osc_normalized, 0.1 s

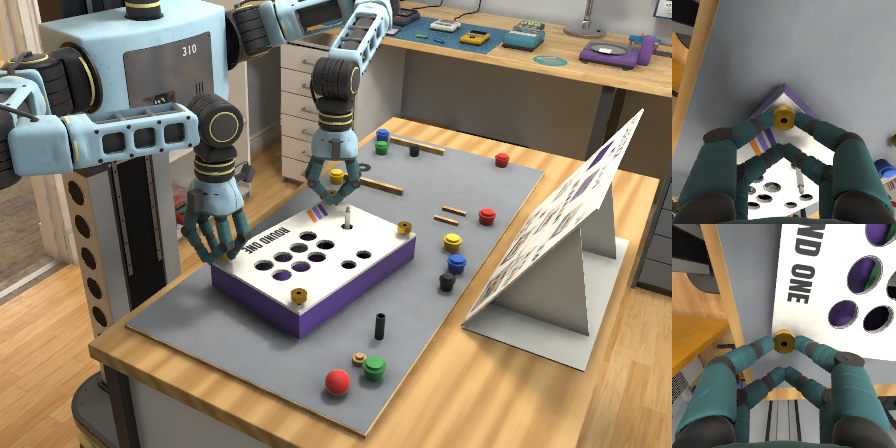R 395 -163 88, 1 -8 -100, 99 12 0, 17, tips 18 -16 131, 19 17 131, -19 5 127, -19 -5 127. L 414 109 86, 6 -7 -100, 74 67 0, 16, tips 18 16 129, 19 -16 130, -19 -5 125, -19 5 126. Base. Camera 1082 -743 679, -52 68 -52, 78 63 3

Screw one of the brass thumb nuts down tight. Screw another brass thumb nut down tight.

[-0.021, 0.007, 0.003, 0.000, -0.001, -0.344, 0.97, 0.000, 0.000, 0.000, 0.000, 0.000, 0.000, 0.000, 0.000, 0.000, 0.000, 0.000, 0.000, -0.025, -0.004, 0.000, -0.001, 0.002, -0.344, 0.97, 0.000, 0.000, 0.000, 0.000, 0.000, 0.000, 0.000, 0.000, 0.000, 0.000, 0.000, 0.000, 0.000, 0.000, 0.000]
